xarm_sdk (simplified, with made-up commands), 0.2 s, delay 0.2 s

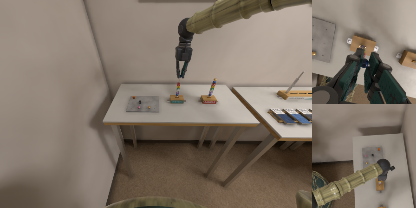R 807 -128 199, 0 1 -100, 1 -100 -1, 13. Camera 136 2 497, 78 2 -62, 3 -100 0
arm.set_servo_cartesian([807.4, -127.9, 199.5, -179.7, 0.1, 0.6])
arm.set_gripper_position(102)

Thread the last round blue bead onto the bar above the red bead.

arm.set_servo_cartesian([800.2, -124.4, 192.3, -179.7, 0.1, 0.6])
arm.set_gripper_position(71)
